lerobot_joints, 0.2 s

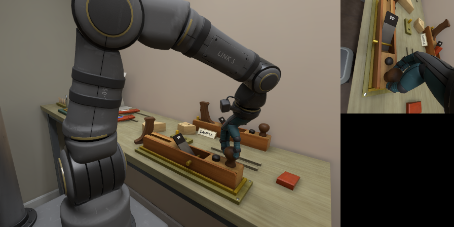R joints -78 -7 -109 109 15 66 -86, 369 -148 106, -18 -21 -96, 62 73 -28, 34, tips 12 16 104, 18 62 105, 3 63 105. Torso joints 500. Base. Camera -77 -302 335, 74 62 -27, 65 -76 3
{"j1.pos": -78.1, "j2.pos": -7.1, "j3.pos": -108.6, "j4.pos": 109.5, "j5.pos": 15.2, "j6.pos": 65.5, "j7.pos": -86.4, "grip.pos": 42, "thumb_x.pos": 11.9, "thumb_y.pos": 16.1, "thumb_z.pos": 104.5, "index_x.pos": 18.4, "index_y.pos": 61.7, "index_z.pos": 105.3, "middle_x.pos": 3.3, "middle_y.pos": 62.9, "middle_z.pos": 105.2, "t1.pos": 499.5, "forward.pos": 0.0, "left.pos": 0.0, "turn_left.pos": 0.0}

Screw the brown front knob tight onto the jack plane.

{"j1.pos": -75.5, "j2.pos": 10.7, "j3.pos": -113.5, "j4.pos": 116.5, "j5.pos": 30.6, "j6.pos": 57.3, "j7.pos": -63.2, "grip.pos": 23, "thumb_x.pos": 13.8, "thumb_y.pos": 34.2, "thumb_z.pos": 100.5, "index_x.pos": 17.6, "index_y.pos": 51.2, "index_z.pos": 103.1, "middle_x.pos": 3.5, "middle_y.pos": 56.1, "middle_z.pos": 103.3, "t1.pos": 499.6, "forward.pos": 0.0, "left.pos": 0.0, "turn_left.pos": 0.0}
